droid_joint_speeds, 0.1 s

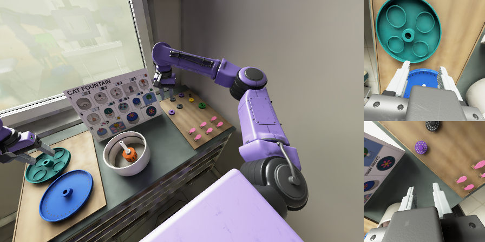R joints 106 42 81 77 -39 -117 110, 585 -250 202, -1 0 -100, -59 -81 1, 35. L joints 118 39 44 68 -32 -89 43, 610 341 126, -1 0 -100, 1 -100 0, 56. Torso joints 730. Base. Head -32 50. Camera 115 -41 612, 54 -35 -77, -54 -84 0

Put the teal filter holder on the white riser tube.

[0.15, -0.07, -0.31, -0.11, 0.07, 0.20, 1.40, 0.61, -0.71, -0.32, 0.17, -1.15, 0.17, 0.01, -0.60, 0.44, 0.001, 0.000, 0.000, 0.00, 0.00, 0.00]
